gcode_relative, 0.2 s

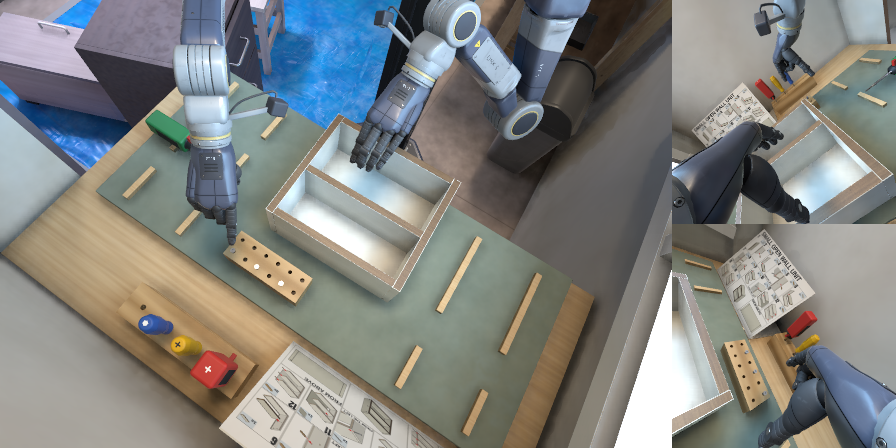R 636 -77 203, 5 3 -100, 85 52 5, 71, tips 15 -13 123, 15 104 124, 6 44 75, -10 40 66, -21 39 60. L 383 71 211, 14 -2 -99, -98 12 -15, 96, tips 15 11 123, 21 -106 124, 4 -105 125, -13 -103 122, -28 -102 103. Base. Camera 798 170 840, -34 -12 -93, -49 87 7

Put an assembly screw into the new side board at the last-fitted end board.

T1 G91 G1 X0.4 Y0.0 Z-0.9 A0.0 B0.0 C0.0 S64.9
T1 M100 (thumb) -0.1 8.0 2.0
T1 M100 (index) 0.0 -5.1 1.1
T2 G91 G1 X0.0 Y0.0 Z0.0 A0.0 B0.0 C0.0 S94.6
T2 M100 (thumb) -0.1 -8.7 1.3
T2 M100 (index) -0.2 3.5 1.0
T2 M100 (middle) 0.1 4.7 0.0
T2 M100 (ring) -0.1 6.2 0.6
T2 M100 (little) 0.0 3.1 2.1
